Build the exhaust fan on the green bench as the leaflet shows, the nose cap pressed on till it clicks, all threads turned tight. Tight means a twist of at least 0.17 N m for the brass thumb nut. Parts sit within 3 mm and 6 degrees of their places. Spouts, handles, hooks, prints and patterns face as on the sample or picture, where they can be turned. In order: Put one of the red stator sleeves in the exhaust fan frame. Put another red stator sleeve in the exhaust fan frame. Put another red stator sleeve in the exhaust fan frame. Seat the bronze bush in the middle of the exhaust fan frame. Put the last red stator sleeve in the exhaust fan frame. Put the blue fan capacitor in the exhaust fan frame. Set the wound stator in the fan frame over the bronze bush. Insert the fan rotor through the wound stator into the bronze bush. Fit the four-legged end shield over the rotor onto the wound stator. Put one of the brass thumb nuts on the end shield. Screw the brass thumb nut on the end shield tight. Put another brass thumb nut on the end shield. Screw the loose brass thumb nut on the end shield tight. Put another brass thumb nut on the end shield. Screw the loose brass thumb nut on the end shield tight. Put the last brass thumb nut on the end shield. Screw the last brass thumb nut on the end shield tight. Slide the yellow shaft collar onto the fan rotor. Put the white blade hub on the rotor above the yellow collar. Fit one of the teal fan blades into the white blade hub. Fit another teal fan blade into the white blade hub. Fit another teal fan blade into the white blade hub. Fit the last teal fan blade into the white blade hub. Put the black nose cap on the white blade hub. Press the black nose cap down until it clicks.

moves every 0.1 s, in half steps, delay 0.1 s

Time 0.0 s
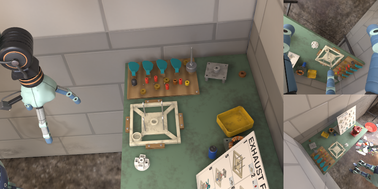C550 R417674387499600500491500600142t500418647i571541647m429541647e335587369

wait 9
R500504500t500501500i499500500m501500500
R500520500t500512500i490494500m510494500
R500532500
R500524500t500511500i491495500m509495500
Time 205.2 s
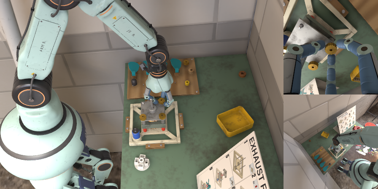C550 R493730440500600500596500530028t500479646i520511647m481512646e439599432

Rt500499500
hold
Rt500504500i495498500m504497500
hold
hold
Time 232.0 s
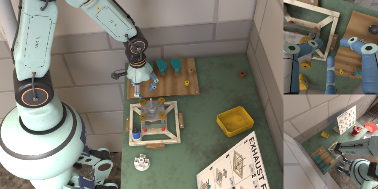C550 R477730451500600500526500597040t500475645i526515646m474515647e430595435

R536500460t500495501
R518502457t500490503
R494502462t500489503
R476500488t500493502
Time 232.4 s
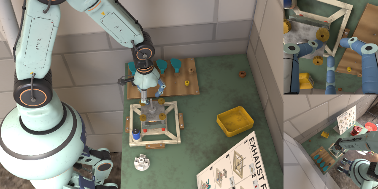C550 R481730442500600500526500597044t500470646i526515646m474515647e432596432

R469500514t500498501
R465500531t500502500
R458500531t500507499
R469500503t500511498
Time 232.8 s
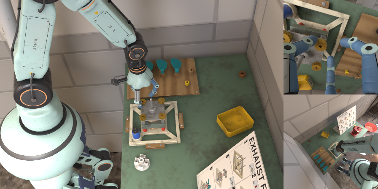C550 R473730446500600500526500597047t500464648i526515646m474515647e428594433

R490500469t500510498
R512502459t500502499
R524502469500494500500
R518502486500468500500t500498500
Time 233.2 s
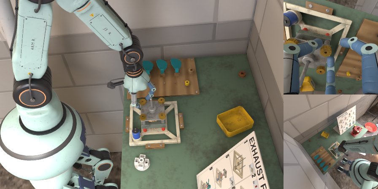C550 R474730440500600500524500597042t500472646i526515646m474515647e428594431

R507500497500438500500
R502500499497424499500
R499500498497428499500
R500500500500456500500
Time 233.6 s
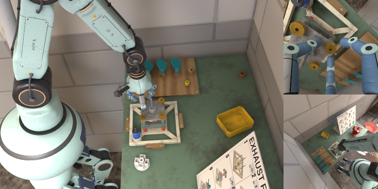C550 R475730440500600500474500597043t500471646i526515646m474515647e429594431

R500500500500484500500
hold
hold
Rt500504500i496498500m504497500
hold
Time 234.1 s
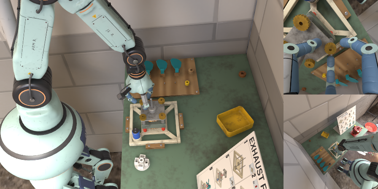C550 R475730440500600500467500595042t500471646i525515646m475515647e429594431

Rt500504500i496498500m504497500
Rt500504500i496498500m504498500
Rt500504500i496498500m504498500
Rt500504500i496497500m504498500
